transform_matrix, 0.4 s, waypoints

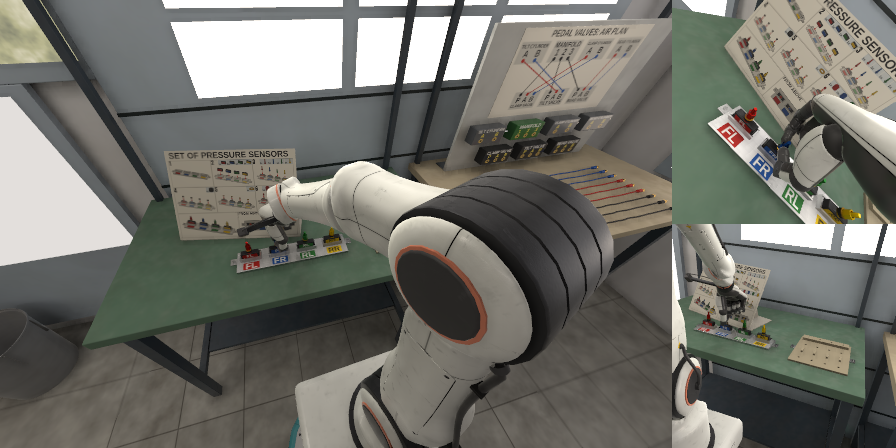R 560 158 912, 0 1 -100, 98 22 0, 0, tips 24 52 153, 27 81 156, 9 63 89, -14 60 80, -31 59 72. Base. Camera 19 132 1492, 69 -21 -70, -30 -95 0
matrix: -0.217 0.976 -0.001 0.560 0.976 0.217 0.012 0.158 0.012 0.001 -1.000 0.912; gripper: 0.000; thumb: 0.024 0.052 0.153; index: 0.027 0.081 0.156; middle: 0.009 0.063 0.089; ring: -0.014 0.060 0.080; little: -0.031 0.059 0.072
base: 0.000 0.000 0.000

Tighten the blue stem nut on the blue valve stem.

matrix: 0.036 0.999 0.000 0.558 0.999 -0.036 0.005 0.158 0.005 0.000 -1.000 0.907; thumb: 0.027 0.066 0.147; index: 0.028 0.068 0.148; little: -0.030 0.059 0.073
